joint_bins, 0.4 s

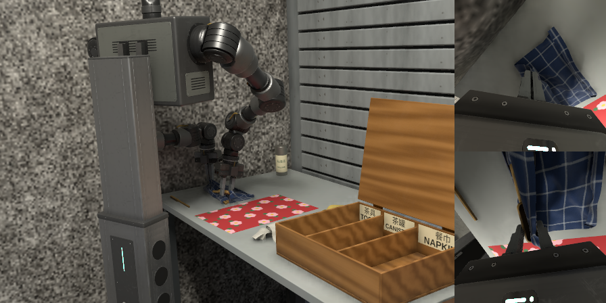R joints 60 0 -110 70 -59 -9 95, 386 -10 38, -19 9 -98, 88 -42 -21, 27. L joints 11 -2 -18 85 1 -93 26, 482 142 60, 6 0 -100, 17 -99 1, 2. Torso joints 944. Base. Camera -1256 -1229 639, 79 58 -21, 58 -81 -6

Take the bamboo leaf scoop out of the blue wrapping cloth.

128 129 129 130 129 127 128 0 128 127 128 127 128 127 128 0 128 128 128 128
